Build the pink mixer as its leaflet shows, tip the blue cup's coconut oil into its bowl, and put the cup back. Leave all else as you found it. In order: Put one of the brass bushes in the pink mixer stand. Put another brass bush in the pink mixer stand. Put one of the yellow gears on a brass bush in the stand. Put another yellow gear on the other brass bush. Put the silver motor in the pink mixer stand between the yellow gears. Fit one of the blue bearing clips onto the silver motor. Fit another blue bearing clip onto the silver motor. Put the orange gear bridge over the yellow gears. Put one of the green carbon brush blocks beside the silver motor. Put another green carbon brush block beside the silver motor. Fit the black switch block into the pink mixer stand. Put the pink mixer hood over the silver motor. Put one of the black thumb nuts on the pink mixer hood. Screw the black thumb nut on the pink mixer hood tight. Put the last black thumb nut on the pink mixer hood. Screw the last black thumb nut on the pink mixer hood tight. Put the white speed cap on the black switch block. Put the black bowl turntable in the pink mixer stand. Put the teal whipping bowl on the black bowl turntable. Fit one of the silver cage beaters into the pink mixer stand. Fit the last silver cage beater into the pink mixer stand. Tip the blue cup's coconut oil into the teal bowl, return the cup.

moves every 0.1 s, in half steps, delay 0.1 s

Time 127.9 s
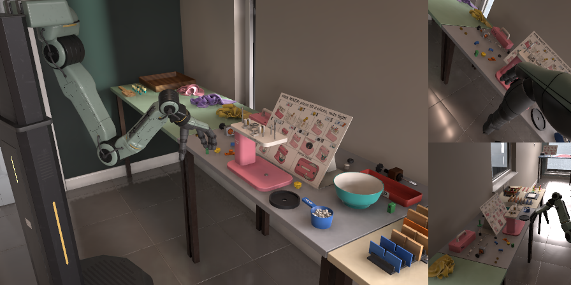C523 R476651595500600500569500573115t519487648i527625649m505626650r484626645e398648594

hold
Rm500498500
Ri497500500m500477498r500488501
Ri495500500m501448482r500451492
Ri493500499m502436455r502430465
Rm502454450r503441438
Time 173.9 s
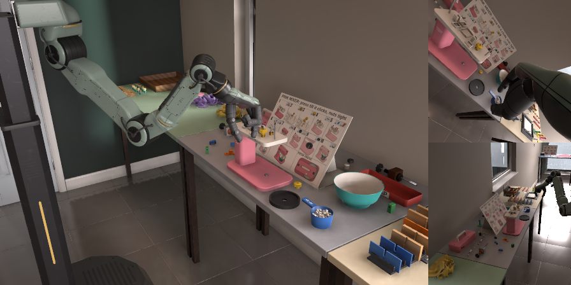C523 R518615529513597477589498545021t519528648i520584650m508552589r487548579e433617561

R499500502500502500500 B500500434
B500500434
R500500500500500500500 B500500434
B500500435
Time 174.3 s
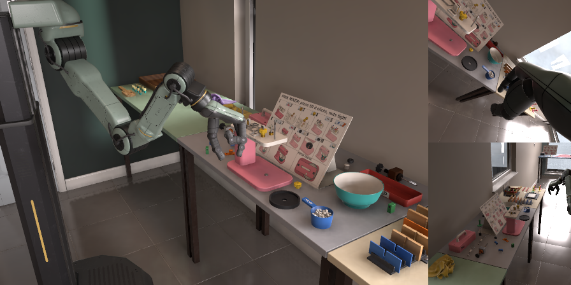C523 R503615500509597476596498528021t519528648i520584650m508552589r487548579e424617544

B500500437
B500500439
R499498502 B500500442
B500500447
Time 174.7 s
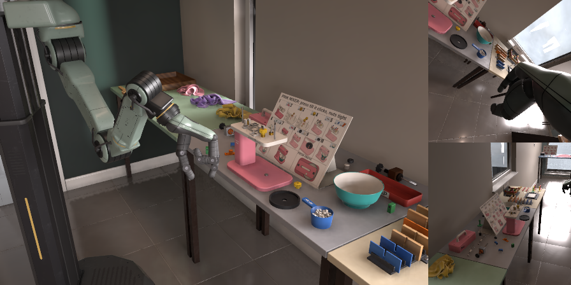C523 R482615472504597474600498509021t519528648i520584650m508552589r487548579e413617531

B500500452
R502500501 B500500457
B500500463
B500500469
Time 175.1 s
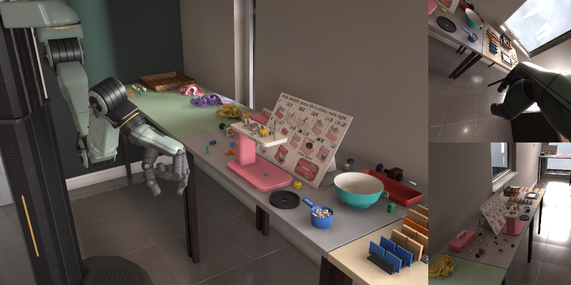C523 R464615455500597474600498496021t519528648i520584650m508552589r487548579e404617522

B500500476
R500500503 B500500483
R503500502 B500500490
R503500502 B502500496
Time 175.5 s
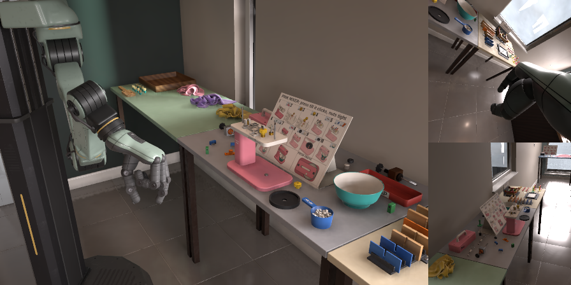C523 R456615448499597474599498490021t519528648i520584650m508552589r487548579e400617519

B510500500
B523500501
B536500500
B544500500
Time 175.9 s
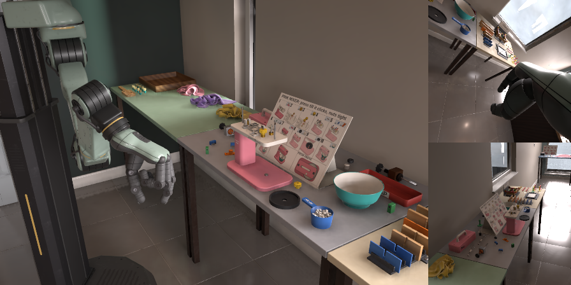C523 R465615447499597474599498490021t519528648i520584650m508552589r487548579e409617518

B547500501
B545500501
B537500500
B525500500
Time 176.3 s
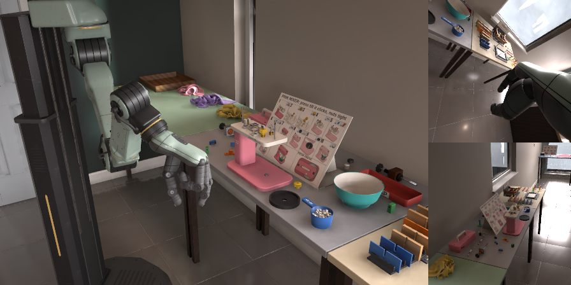C523 R486615445499597474599499490021t519528648i520584650m508552589r487548579e429617516

B511500500
B502500494
B499500484
B500500471
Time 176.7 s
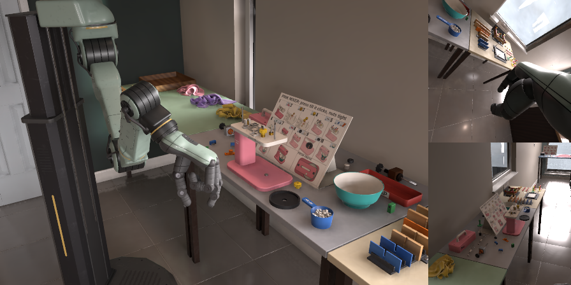C523 R484615443498597474599499488021t519528648i520584650m508552589r487548579e430617514

R501502498 B500500461
R500502497 B500500452
B500500446
B500500442
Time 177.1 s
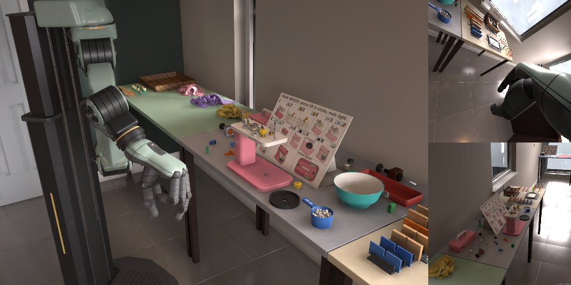C523 R462615429494597475597499474021t519528648i520584650m508552589r487548579e418617508

B500500441
B500500443
B500500448
B500500455
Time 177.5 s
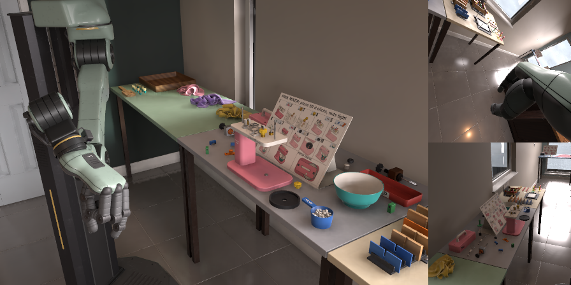C523 R433615417490597476590498457021t519528648i520584650m508552589r487548579e403617502

B500500465
B500500476
R504500501 B500500488
hold
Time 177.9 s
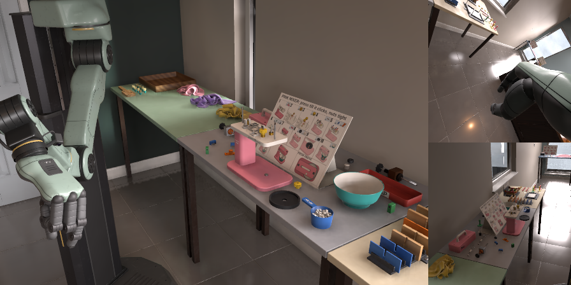C523 R418615413489597477587498450021t519528648i520584650m508552589r487548579e396617500

R504500501
hold
hold
R503500500t500499501i499501500
R520504503500496500500t500497501i499503500
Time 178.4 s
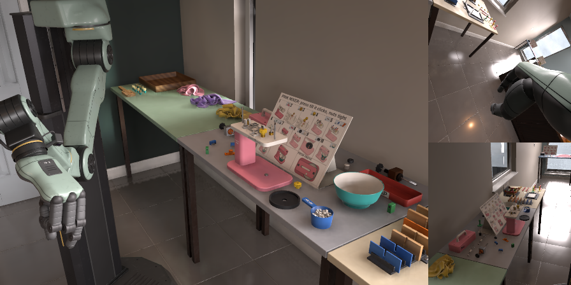C523 R419615413488597477587498450021t519528648i520584650m508552589r487548579e396617500

R542510508500490500500
R566516517500486500500i500502500
R582520529500484500500
R592524548500480500500
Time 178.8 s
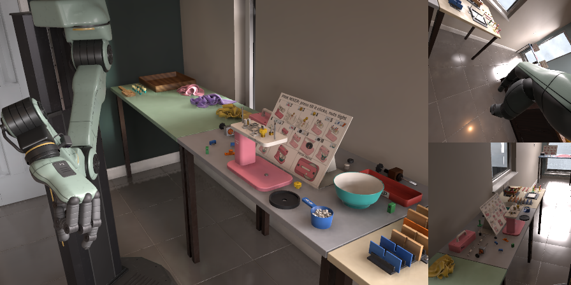C523 R430618416490597476591498458025t519526649i520586650m508552590r487548579e403619503

R598528563501476498500
R594530572500476497500
R589530578501476498500
R586530584501474498500
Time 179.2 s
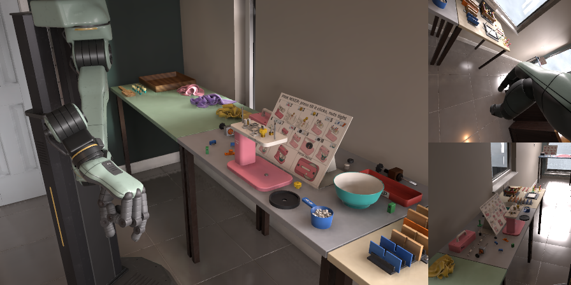C523 R451624430495597474597498474025t519526649i520586650m508552590r487548579e411627511

R587530587501474498500
R585528588503476500500
R584526587503476500500
R585528588503476500500
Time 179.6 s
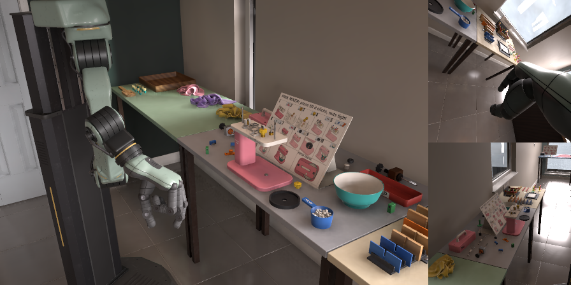C523 R473631452501597474600498495025t519526649i520586650m508552590r487548579e419634521

R585528588503476500500
R583528589503476500500
R581528588503476500500
R583526589503476500500
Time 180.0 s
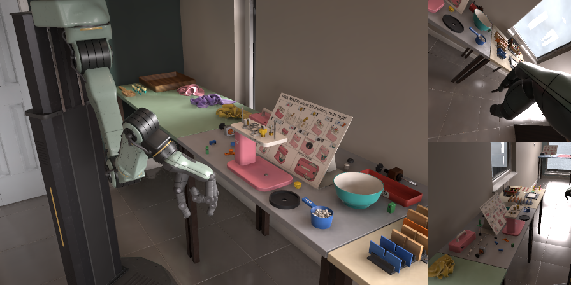C523 R490637470504597476599499511025t519526649i520586650m508552590r487548579e426638531

R583526589503476500500
R581528590503476500500
R579528591503476500500
R579526591503478500500
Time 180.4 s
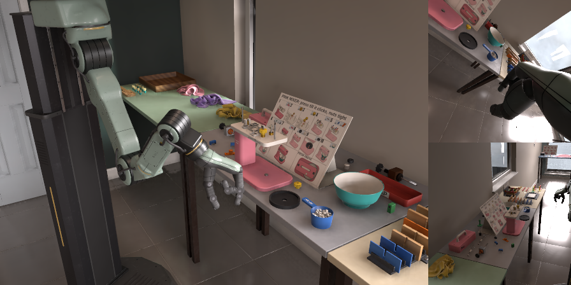C523 R508643490508597478595499530025t519526649i520586650m508552590r487548579e433640540

R577528592504478498500
R576528594504476498500
R575528593501476498500
R576528594501476498500
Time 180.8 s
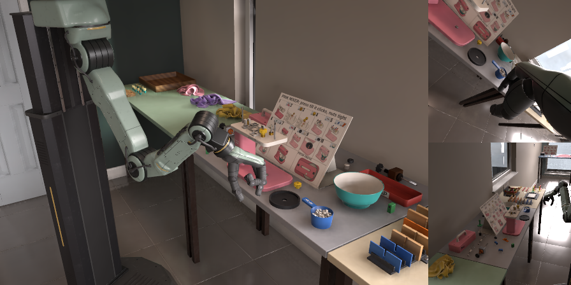C523 R528650514511598482588499548025t519526649i520586650m508552590r487548579e439640548

R576528594504476498500
R577528592502476497500
R576528591501478498500
R577528592501478498500
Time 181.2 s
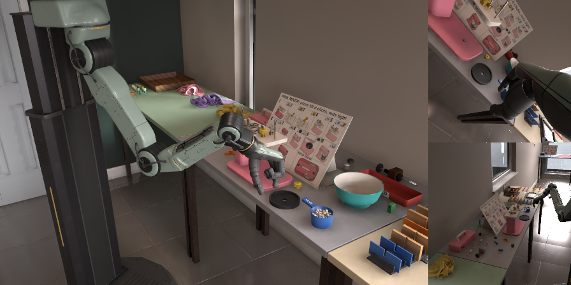C523 R543656532514598485579498562025t519526649i520586650m508552590r487548579e448638555

R577528592500476497500
R576526594498476496500
R576526594498478496500
R572528593497478495500
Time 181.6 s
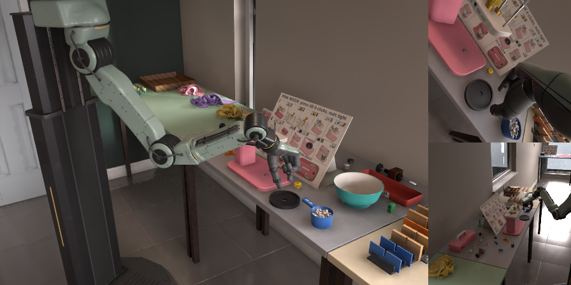C523 R560662554517598487566499575025t519526649i520586650m508552590r487548579e458632561

R566528591497480495500
R553526581497482495500
R540526565497486495500
R525528543498490496500
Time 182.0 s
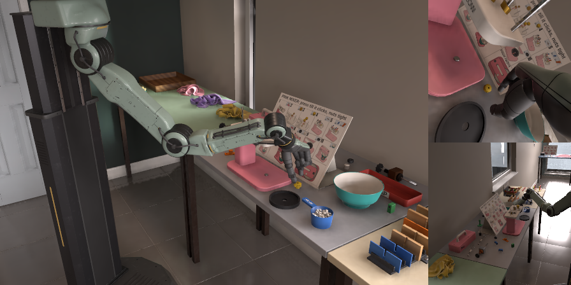C523 R574670575521597487553500585025t519526649i520587650m508552590r487548579e467626568

R513524523500494497500
R504514508
R502504501
hold
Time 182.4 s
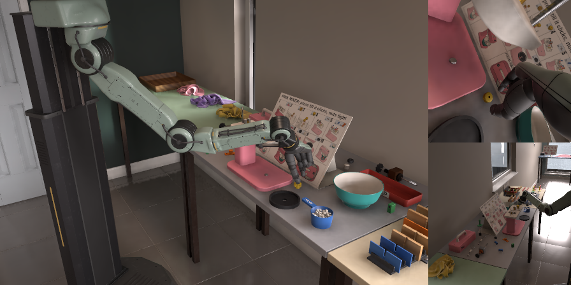C523 R576673578522597487551500586025t519526649i520587650m508552590r487548579e467626570

hold
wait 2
R500500497
R499500494
hold
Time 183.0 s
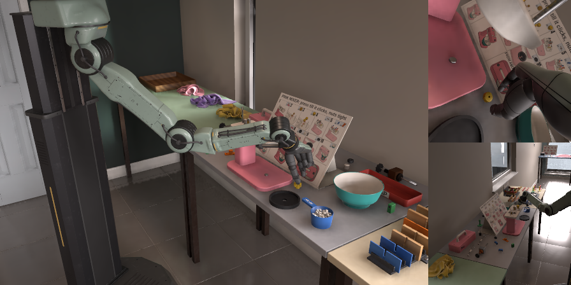C523 R576673578522597487551500586025t519526649i520587650m508552590r487548579e467626569

hold
hold
R493514509
R486528514499500502500
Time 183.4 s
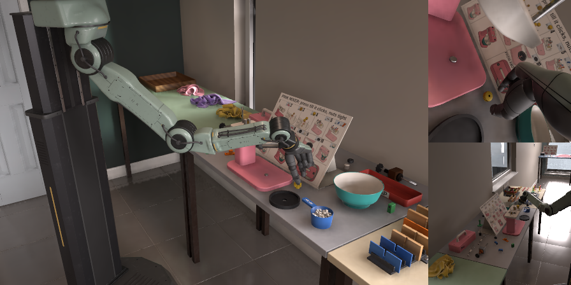C523 R575674578522597487551500586025t519526649i520587650m508552590r487548579e467626570

R488534508
R496530502
R500518500
R500506500
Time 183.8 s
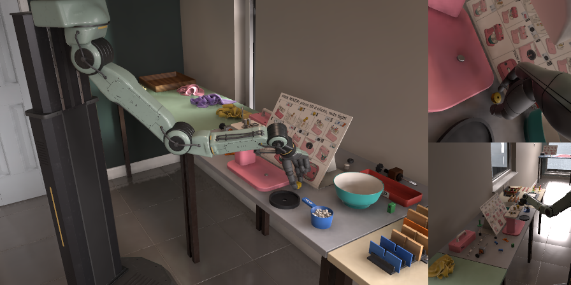C523 R574681579522597487551500586025t519526649i520587650m508552590r487548579e465628571

hold
R499500502t500504500i500498500
Rt500507500i500495500
Ri500495500
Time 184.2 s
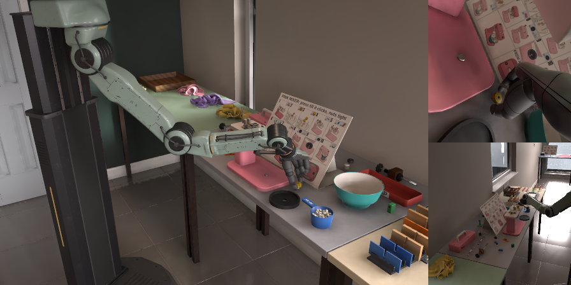C523 R574681580522597487551500586021t519529649i520585650m508552590r487548579e465628571

Rt500506500i500494500
Rt500505500i501494500
Rt500505500i501494500
Rt500501500i500499500
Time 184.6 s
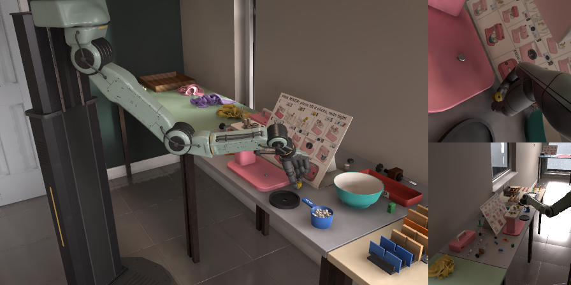C523 R574681579522597487551500586012t519535649i521579651m508552590r487548579e465628571

Rt501506498i501494498m500500499r500500499
Rt501512496i501488496m500499496r500500497
Rt501516495i502485495r500500496
Ri502486496m500500496
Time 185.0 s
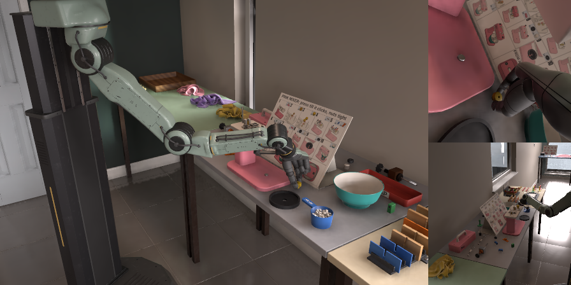C523 R574681579522597487551500586010t519536648i521577650m508552586r487548577e465628571

Rt502515496m500500496r500500497
Rt503515496m500500496r500500497
Rm500500496r500500497
Rm500500496r500501497
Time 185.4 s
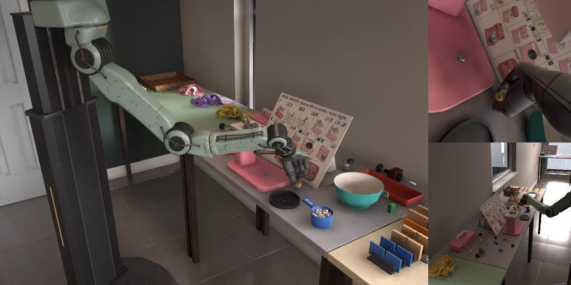C523 R574681579522597487551500586010t519536648i521577650m509552582r487548573e465628571

R500496500m500500496r500501497
R500486500
R500474500m500501497r500501497
R500464500
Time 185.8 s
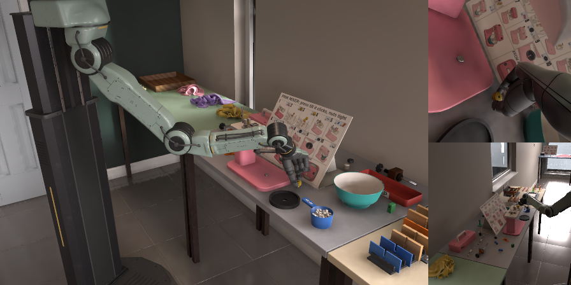C523 R574678579522597487551500586010t519536648i521577650m509552577r487550569e465628571

R504460498
R519470492501500508500m500501499r500502499
R531484486505500517500
R531488484505500519500
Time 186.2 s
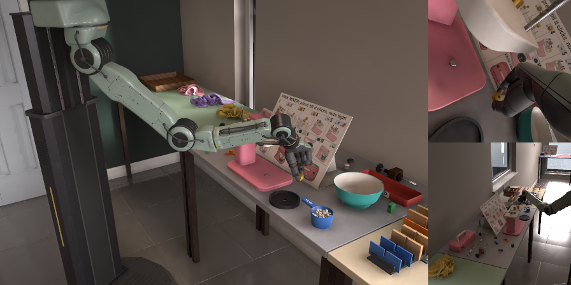C523 R577672578516598488551502586011t519536648i521577650m509554576r487552567e472620569

R522486485505500517500
R505474497502500507500
R491464505499500494500
R480460512496500486500
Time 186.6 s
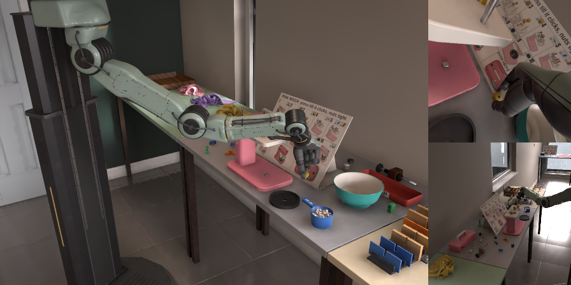C523 R579666577510599490551504586011t519536648i521577650m509554575r487552567e477614568

R476456514495500483500
R477456513497500485500
R481458508497500490500
R486468504498500496500
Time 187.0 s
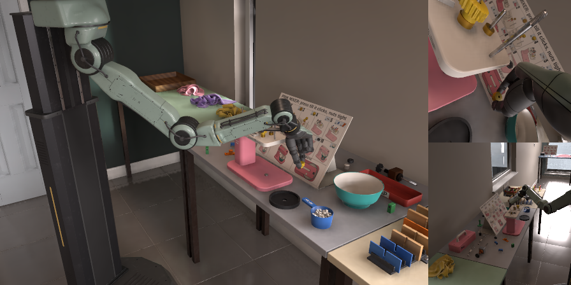C523 R575657579521597487551501586011t519536648i521577650m509554575r487552567e470624570

R493484502
R497498500500500500500
hold
R502500501
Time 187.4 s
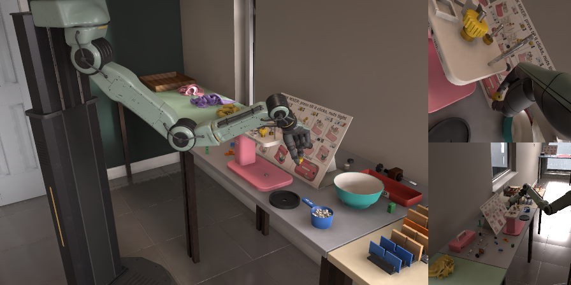C523 R574655579522597486551500586011t519536648i521577650m509554575r487552567e469624570

R500496503
R499486502e500488500
R500472500e500472500
R500460500t504515496e501460498
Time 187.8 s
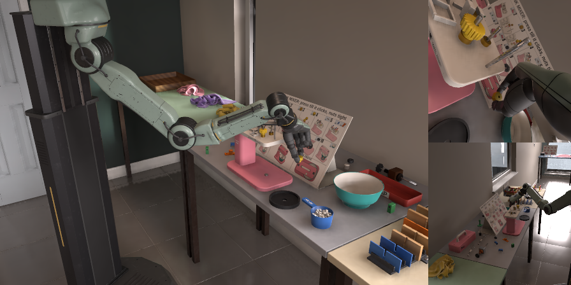C523 R574651580522597486551500586011t519536648i521577650m509554575r487552567e469621570

R498450499e503456500
R498452499e501456498
R500454500e501456498
R500456500e500458500
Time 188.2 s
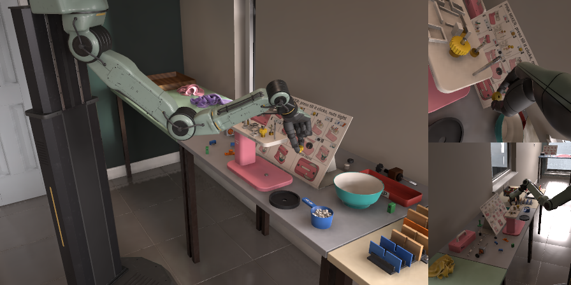C523 R574641580522597486551500586011t521536649i521577650m509554575r487552567e469611570

R500460500e500458500
R500460500e500458500
R500462500e500460500
R500470500e497464500
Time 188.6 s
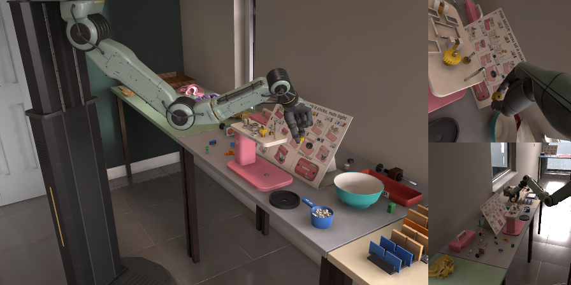C523 R574631580522597486551500586011t521536649i521577650m509554575r487552567e469602570

Re497478500
R500498500
hold
hold
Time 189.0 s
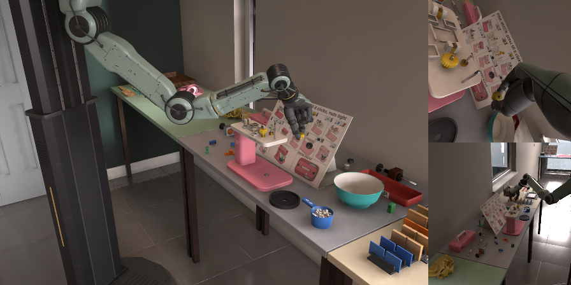C523 R574630580522597486551500586011t521536649i521577650m509554575r487552567e469599570

Rt501515496
R499498502
R488492511500494500500
R479486524502490501500
R468474541500484503500
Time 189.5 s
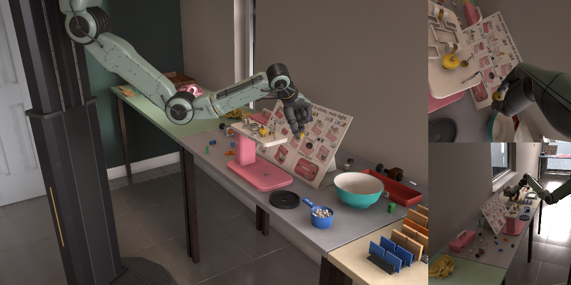C523 R572629581522597487549500587011t520536649i521577650m509554575r487552567e468600571

R459460552499478504500
R452450557500478503500
R448446556500478500500
R448458546500478497500
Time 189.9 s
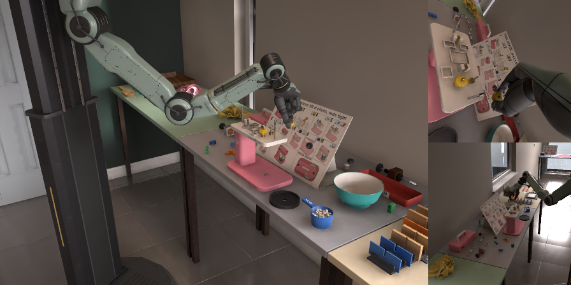C523 R563620593523597491535501594011t520536649i521577650m509554575r487552567e467602575

R451474533501482498500
R457496522502486501500
R466516514503488502500
R478526508503492502500
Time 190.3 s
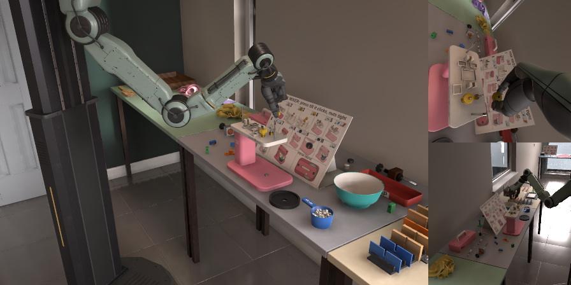C523 R553616600526596494523500597011t520536649i521577650m509554575r487552567e463606577

R489530504
R495520503500498503500
hold
R500500500
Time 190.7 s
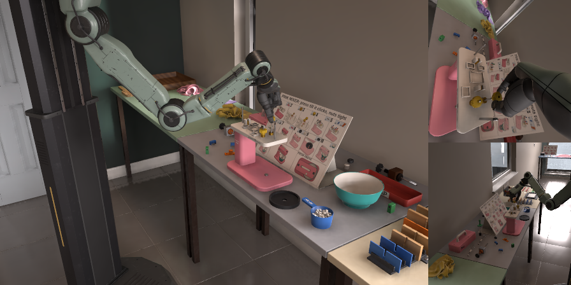C523 R550621601525597496520499598011t520536649i521577650m509554575r487552567e461607577

hold
hold
R500502500500498497500
R501506498500496497500
R501510498
